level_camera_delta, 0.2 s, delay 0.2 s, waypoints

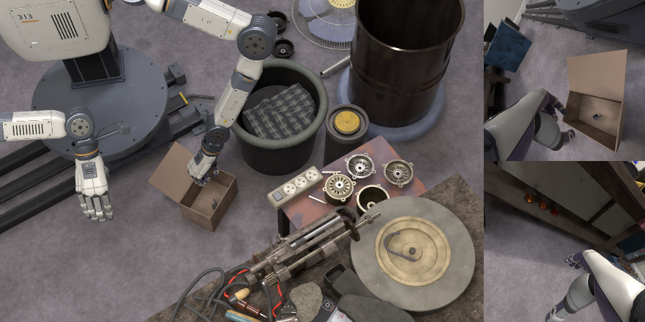R -442 1530 753, 0 100 0, 14 0 -99, 96, tips 15 -12 123, 21 106 124, 4 106 125, -13 107 122, -28 104 102. L -221 1858 969, 26 96 -11, 90 -20 39, 20, tips 15 -23 124, 16 -71 126, 6 -44 74, -10 -40 66, -21 -39 59. Base. Camera 2072, -5 87 48, 100 6 0

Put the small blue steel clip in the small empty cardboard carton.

done
